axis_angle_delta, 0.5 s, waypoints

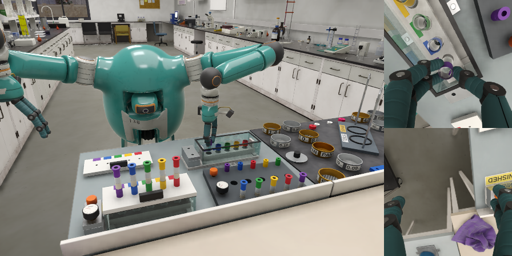R 553 -316 237, 1 0 -100, 0 100 0, 126, tips 0 -75 146, 12 74 147, -12 74 147. L 384 236 88, -4 2 -100, 91 -41 -4, 10, tips 0 13 145, 12 -14 146, -12 -13 147. Camera 1217 45 527, -90 14 -41, 15 99 1

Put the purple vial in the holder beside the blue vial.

left position: 0.2 0.0 -1.4; rotation: 0.80 0.61 -0.01 0.7; gripper: 0.0; thumb: 0.0 -1.1 -0.4; index: 0.0 0.7 -0.2; middle: 0.0 0.9 -0.3
